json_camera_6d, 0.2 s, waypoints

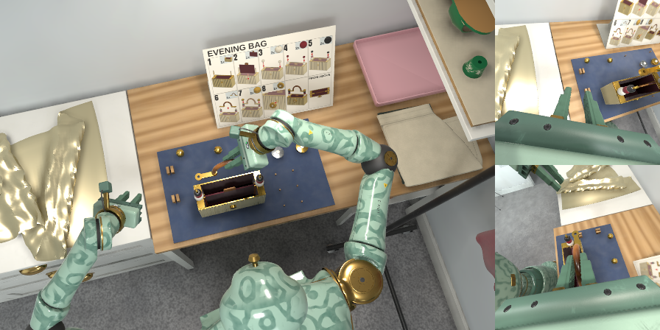R -50 -8 1158, -64 38 67, -23 -92 30, 12. L -316 88 1169, 13 -33 93, 98 18 -7, 24. Base. Camera 1386, 0 -31 -95
{"right": {"position": [-0.050, -0.008, 1.158], "rotation": [-0.735, -0.033, -0.678, -0.235, -0.925, 0.300], "gripper": 0.012}, "left": {"position": [-0.316, 0.088, 1.169], "rotation": [0.149, -0.925, -0.350, 0.980, 0.184, -0.069], "gripper": 0.024}, "base": [0.000, 0.000, 0.000]}

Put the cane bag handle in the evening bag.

{"right": {"position": [-0.060, 0.005, 1.156], "rotation": [-0.732, -0.034, -0.680, -0.237, -0.924, 0.302], "gripper": 0.000}, "left": {"position": [-0.315, 0.088, 1.169], "rotation": [0.149, -0.925, -0.350, 0.980, 0.185, -0.069], "gripper": 0.024}, "base": [0.000, 0.000, 0.000]}
